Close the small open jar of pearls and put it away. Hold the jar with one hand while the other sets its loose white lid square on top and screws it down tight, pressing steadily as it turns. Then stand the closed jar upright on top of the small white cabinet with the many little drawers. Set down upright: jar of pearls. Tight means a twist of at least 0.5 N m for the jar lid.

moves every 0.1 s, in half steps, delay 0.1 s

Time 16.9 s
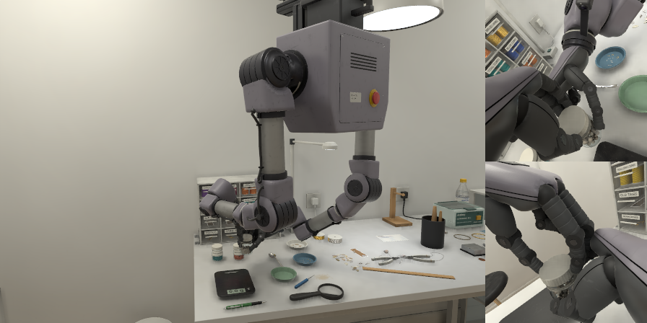C507 R500613527443555439425494566038t514519624i523571625m505573625r488542556l472539551e596552493 L499603528503600500443502418036t516479624i523426625m505429625r488457555l472460551e518554440

R500496500504488501500 L500510502498518500500
R498494502504478501500 L500508502498536500500
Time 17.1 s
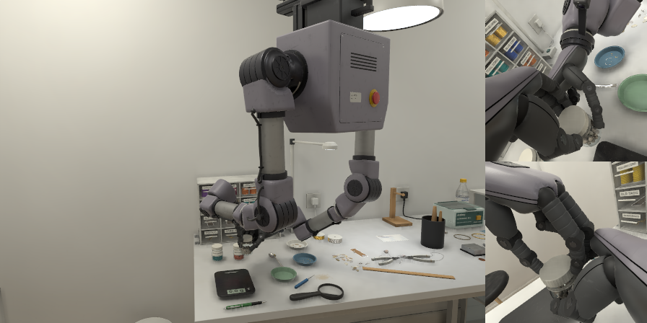C507 R500613527444555438424494564038t514519624i523571625m505574625r488542556l472539551e596552493 L499604528502600500442502419036t516479624i523426625m505430625r488457555l472460551e518554440

R495494505504466501500 L499506504498552502500
R495494505502460500500 L502508502498562502500
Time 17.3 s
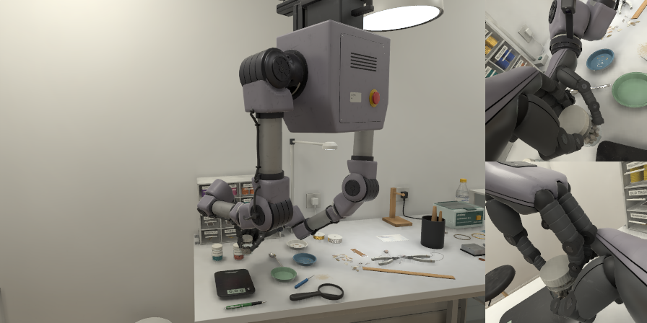C507 R500613527450555434418494557038t513519624i523571625m505574626r488542556l472539551e595553497 L499604528503600500430502429036t517479624i523426625m505430625r488457555l472460551e516554442

R495496505502456500500 L502508502498568500500t501466488
R495496503500454500500 L502506500498572500500
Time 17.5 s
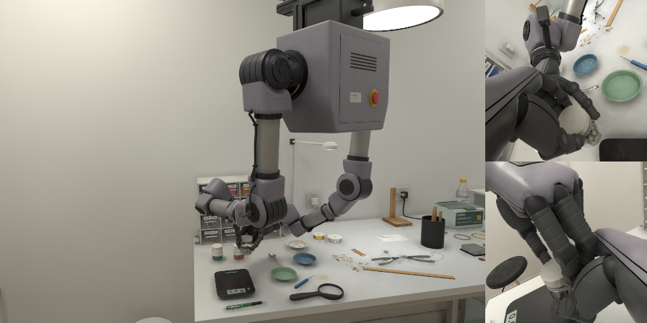C507 R500613526461556427410493543038t513519624i523571625m505574626r488542556l472539551e592553503 L499604528502600499415501447036t517479624i523426625m505430625r488457555l472460551e513553448

R497494505500454500500 L502506502498570500500
R497494505500456500500 L502506500498568500500
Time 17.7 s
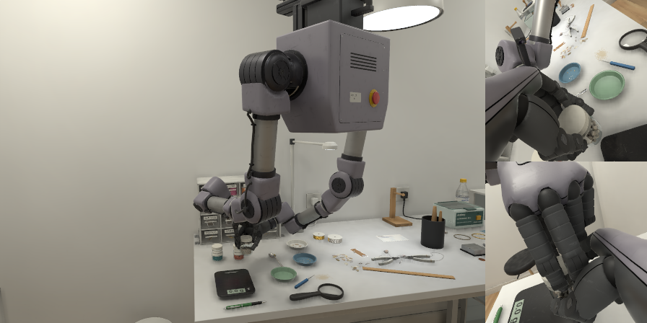C507 R500613526473555421404493528038t513519624i523571625m505574626r488542556l472539551e588553511 L499604528501600499404501471036t517478624i523426625m505430625r488457555l472460551e510552454

R495496505502464500500 L500506500498558500500
R498496502502470500500 L500506498498546500500t501468489
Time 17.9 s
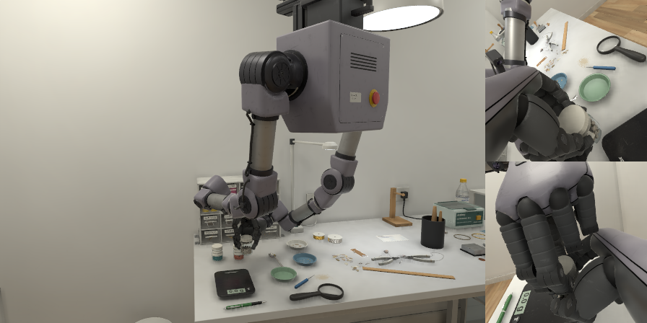C507 R500613527486556418401493513038t513519624i523571625m505574626r488542556l472539551e583551519 L499604529501600498400501494036t517478624i523425625m505429625r488457555l472460551e508551460

R500496498500482500500 L500506498500528500500
L500506500500512500500
